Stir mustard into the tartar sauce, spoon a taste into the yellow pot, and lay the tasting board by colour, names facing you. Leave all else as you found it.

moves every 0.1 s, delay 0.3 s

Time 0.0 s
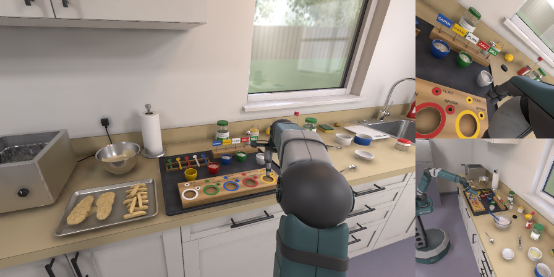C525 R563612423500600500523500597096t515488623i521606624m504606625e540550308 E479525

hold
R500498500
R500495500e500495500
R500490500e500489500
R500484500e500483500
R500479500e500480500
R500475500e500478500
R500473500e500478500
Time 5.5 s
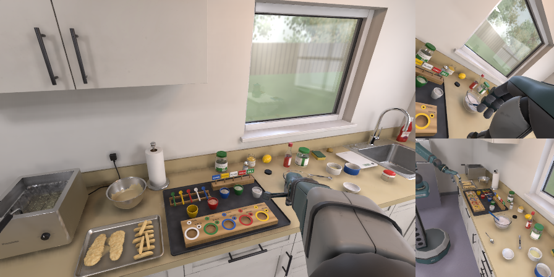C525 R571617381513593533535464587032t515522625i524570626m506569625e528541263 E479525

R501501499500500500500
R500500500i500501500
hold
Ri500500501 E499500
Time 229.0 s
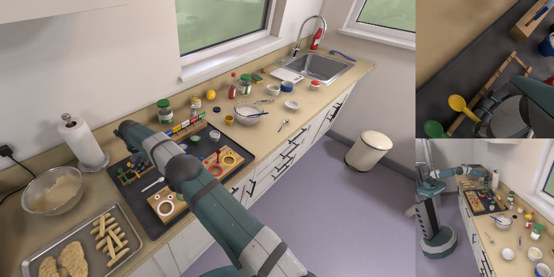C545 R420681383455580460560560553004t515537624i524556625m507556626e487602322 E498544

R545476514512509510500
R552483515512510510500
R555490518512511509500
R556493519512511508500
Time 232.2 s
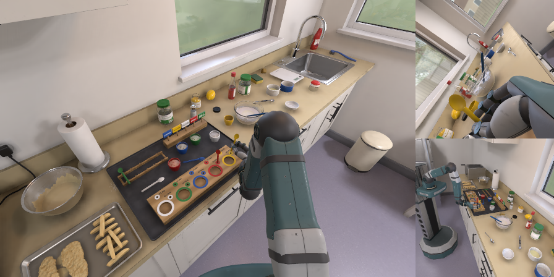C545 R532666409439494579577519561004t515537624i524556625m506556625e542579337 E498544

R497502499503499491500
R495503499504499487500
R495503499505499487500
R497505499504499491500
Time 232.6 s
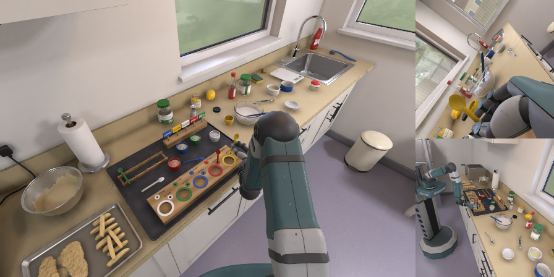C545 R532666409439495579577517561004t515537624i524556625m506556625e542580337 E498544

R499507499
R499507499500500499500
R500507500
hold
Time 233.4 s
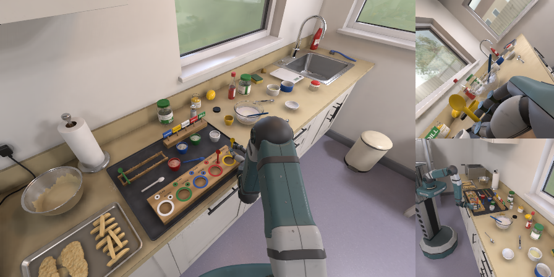C545 R530671408437501578578500563004t515537624i524556625m506556625e541586340 E498544

R500504500
R500505500t500505499
R500506499
hold
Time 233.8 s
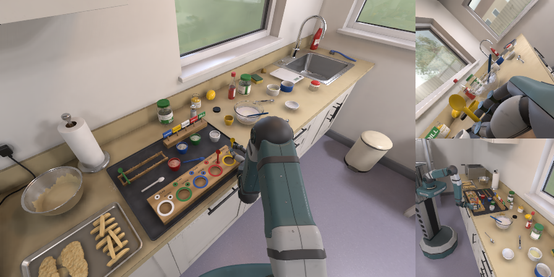C545 R531671408437501578578500563004t515537624i524556625m506556625e541586340 E498544

hold
hold
R500500500t500504499i500498500m500498499
Rt500501500i500499500m500499500
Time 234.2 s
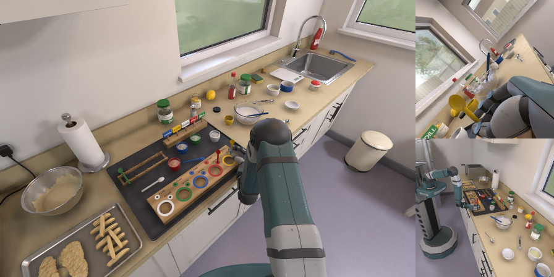C545 R530673408437501578578500563004t515537624i524556625m506556625e541588340 E498544

Rt500499500i500501500m500501500
Rt500497500i500503500m500503500
Rt500495500i500506500m500505500
Rm500506500
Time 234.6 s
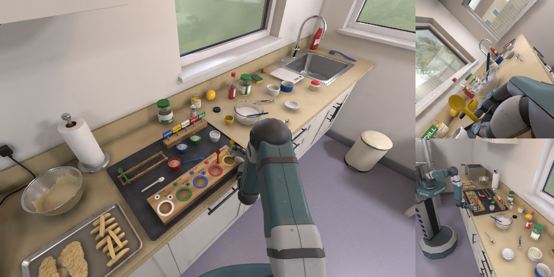C545 R530673408437501578578500563005t515536625i524556626m506556626e541588341 E498544

Rm500504500
Rt500499500
hold
R501500498499500500500
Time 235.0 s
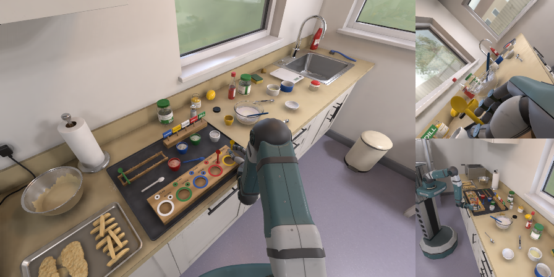C545 R530673408437501578578500563014t515532625i524561626m506561626e541588341 E498544

R503499496497501499500
R506497493493501499500
R507496491490501500500
R508493491487502500500
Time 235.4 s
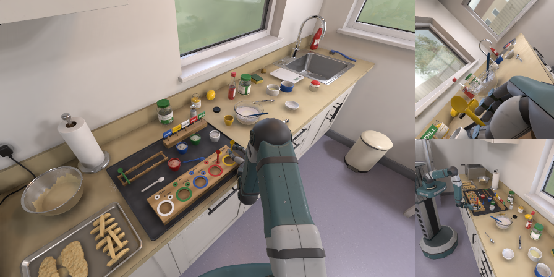C545 R531673407437501578578501563016t515531625i524562626m506563626e541588340 E498544

R508490493484502500500
R506486495482501500500
R504483496481501500500
R503480498481500499500
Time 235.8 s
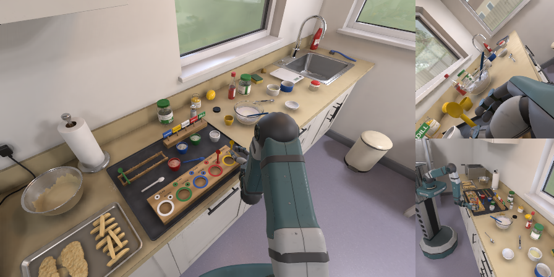C545 R533672404439512578579508561016t515531625i524562626m506563626e543579337 E498544

R502478499480500499500
R501477501480500499500
R501476503480500500500
R500475505480500500500
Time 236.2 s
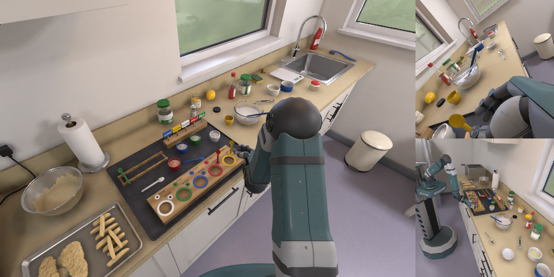C545 R535666403440531573580523556016t515531625i524562626m506563626e544561324 E498544

R500475507481500500500
R499477506483500500500
R499482505485500500500
R500489503
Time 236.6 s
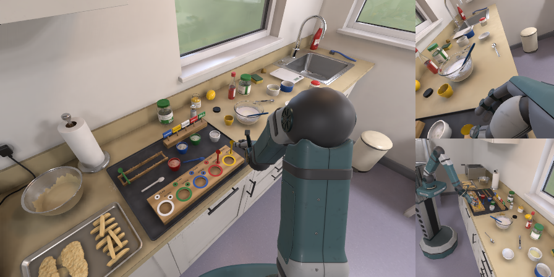C545 R536657403440550562580537547016t515531625i524562626m506563626e544548309 E498544

hold
R500500500499500500500
hold
hold
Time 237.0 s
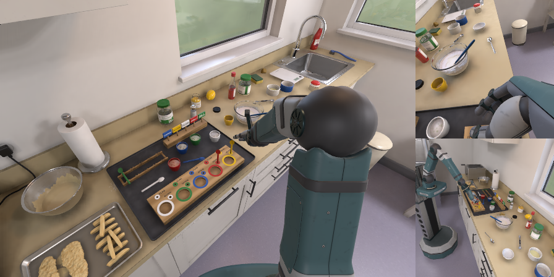C545 R535650405440561551580546539016t515531625i524562626m506563626e544544302 E498544

hold
Rt500496501i500507502m500497497
Rt500483502i498521503m499486485
Rt500468501i497533501m499480467
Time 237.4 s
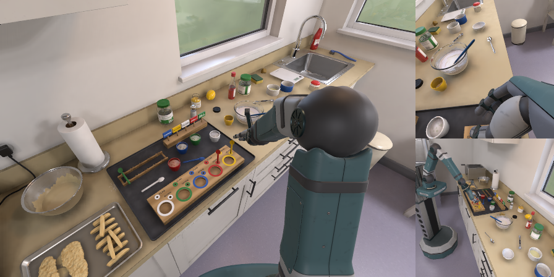C545 R535650405440562551580546539016t515531625i524562626m506563626e544544302 E498544

Rt500463498i494535497m499487460
Rt501472496i495524495m501494469
Ri494511496
Rt500494498m501499494
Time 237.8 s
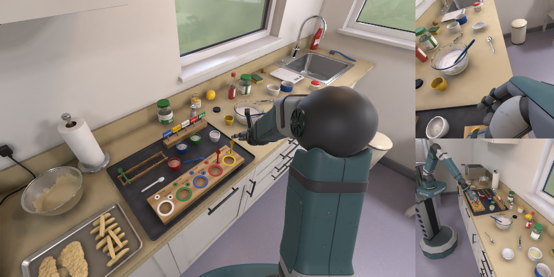C545 R535650405440562551580546539035t515516627i523582629m505548609e544544302 E498544

Rm500500495
Rm500501496
hold
hold
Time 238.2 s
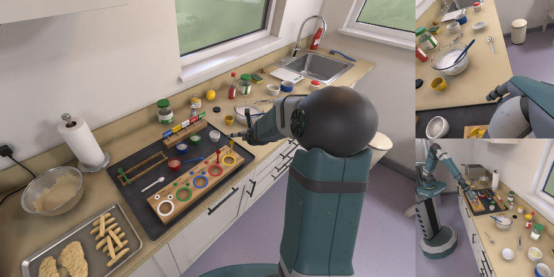C545 R535650405440562551580546539070t515488623i516605624m506542578e544544302 E498544

hold
hold
R496500499500496497500t500506502i500495502
R491500497500491494500t500516501i500482497
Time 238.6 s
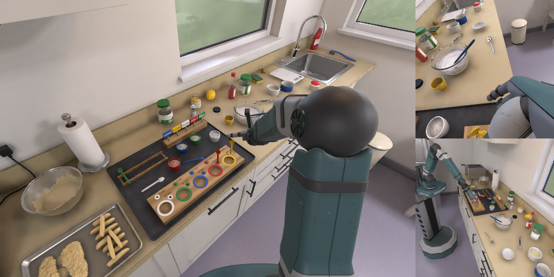C545 R535650405440562551580546539071t515488623i515605624m506543575e544544302 E498544

R482499494500483489500t500516499i500483498
R475498492500477485500t500512497i500488494
R466498489500474484500t500508492i501488484
R460499487500473485500t501511485i501489486
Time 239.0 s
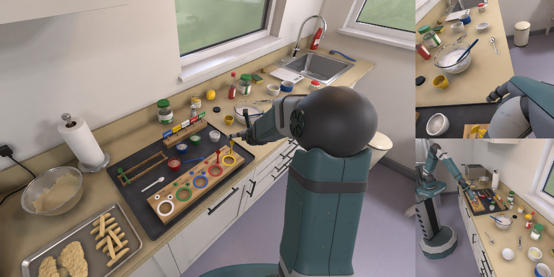C545 R534650404439564547579543543062t515494624i515598625m506543574e543544302 E498544

R453499484500473486500t501510486i501490490
R448499482501473487500t501511490i501491498
R444499480502473489500t501511496i502488500
R443499480502474489500t501511499i501495500
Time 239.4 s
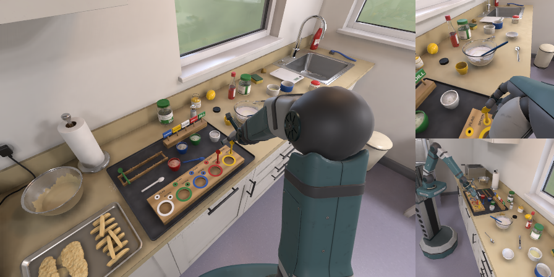C545 R521650399442577527567527569035t516510617i516577610m506543574e540543300 E498544

R442498480502474489500t501509499i501495499
R442498480503473489500t500498499i500498499m500500499
R441499479504473490500t500497500m500501500
R441499478504473490500t500499500i500499500m500501500
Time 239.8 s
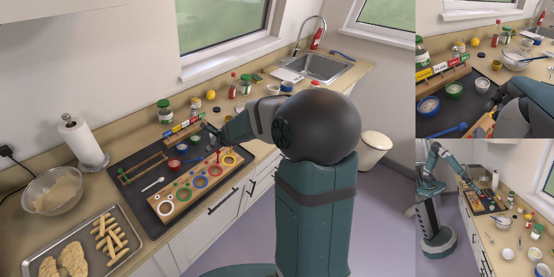C545 R501650391450586508540515590016t517524607i518567608m506543574e535542297 E498544

R441499478504473490500t500503500m500500501
R442500478504473490500t500505500
R442501477505473490500t500501500i500499500
R443502478506473491500t500502499i500497499m500500497
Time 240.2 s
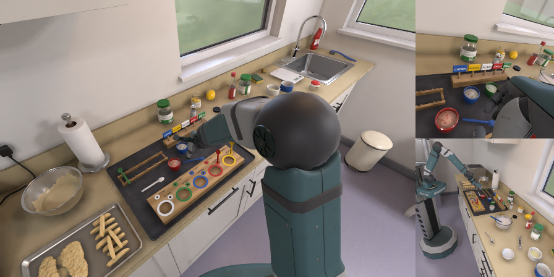C545 R479650382464593495505507600015t517524607i518565607m506544574e528542296 E498544

R445508478507472490500t500500499i500499500m500500499
R450516480507473490500t500503499i500497499m500500498
R460528483507476491500t500501501i500501501m500500501
R471537487506480492500
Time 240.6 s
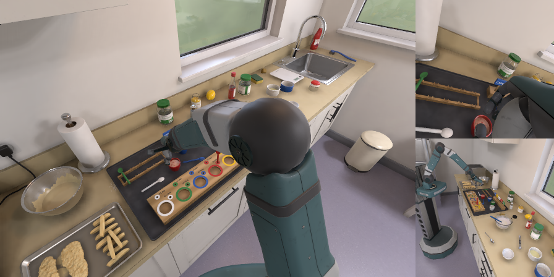C545 R457650374481598491467502594011t517528606i518564607m506544574e520544296 E498544

R484543493505487495500
R493545497503493497500m500500501
R498539498502497499500
R499529499
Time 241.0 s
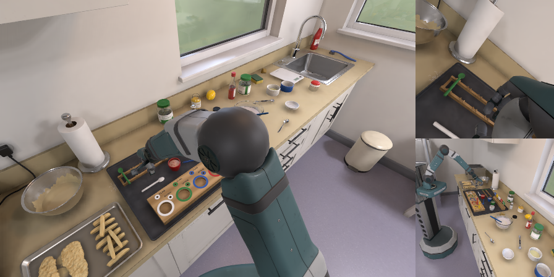C545 R441661367497600497437500578009t517530607i518563608m506543573e509551299 E498544

R500516499
R500505500500500500500
hold
hold
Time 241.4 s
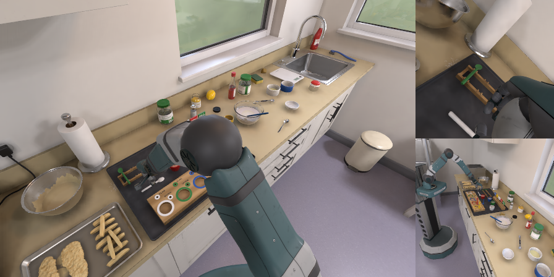C545 R440676367500600500432500573009t517530607i518564608m506543574e503558305 E498544

R501505500499500499500
R501510500498500498500
R501516500498500498500
R500519500498500498500
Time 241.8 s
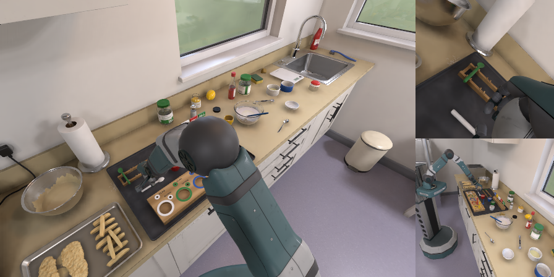C545 R440678367500600500432500573009t517530607i518564608m506543574e502559306 E498544

R500518500498500498500
R500515500
R501511500
R501508500
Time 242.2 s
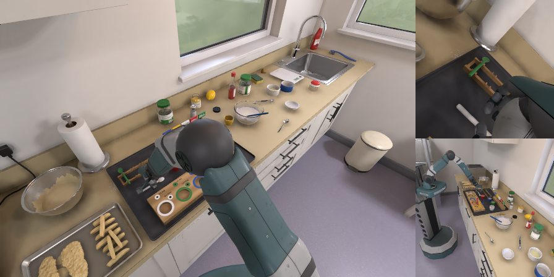C545 R440684367503600497432504573009t517530607i518564608m506543574e500563308 E498544

hold
hold
R501504499i499501501
hold
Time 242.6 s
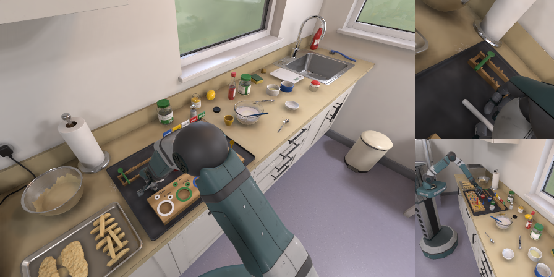C545 R440688367504600496432505573009t517530607i518563607m506543574e498565310 E498544

Rt500505499i500497501
hold
Ri500496501
Rt500503500i500496501
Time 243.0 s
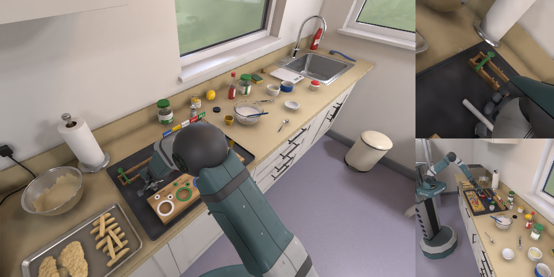C545 R440688367503600497432504573009t517530607i518563607m506543574e498566310 E498544

Ri500496501
Ri500496501
Rt500502500i500496501
Rt500502500i500496501
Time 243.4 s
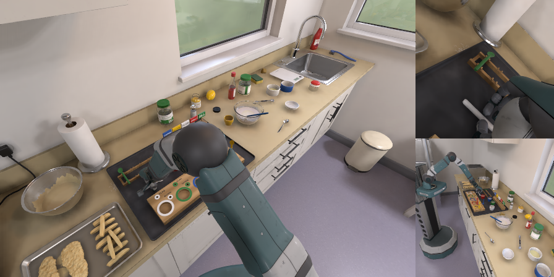C545 R440688367503600497432504573002t517534606i518560607m506543574e498566310 E498544

Rt501500500i500501501
Rt501500499i500500501m500500499
Rt500502498i500499499m500500497
R501502499t500502498
